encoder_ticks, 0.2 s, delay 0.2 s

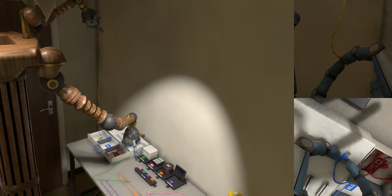R joints 15 44 -73 52 46 -67 -127, 751 -42 76, 7 10 -99, -96 28 -4, 21, tips 0 -20 163, 146 0 158, 0 21 163, -146 0 157. L joints 73 106 -54 93 85 -92 18, 725 531 977, 62 13 -78, -79 15 -60, 2, tips 0 12 163, 115 0 177, 0 -10 161, -115 0 177. Torso joints 678. Base. Camera -292 -1541 1277, 57 73 -38, 80 -60 6
2214,2548,1223,2643,2568,1283,600,21,0,-20,163,146,0,158,0,21,163,-146,0,157,2879,3253,1432,3109,3020,997,2247,2,0,12,163,115,0,177,0,-10,161,-115,0,177,678,0,0,2048

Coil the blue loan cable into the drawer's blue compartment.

2200,2547,1228,2618,2570,1302,594,10,0,-13,163,146,0,158,0,14,163,-146,0,158,2879,3253,1432,3109,3020,997,2248,0,0,3,156,115,0,177,0,2,152,-115,0,177,678,0,0,2048
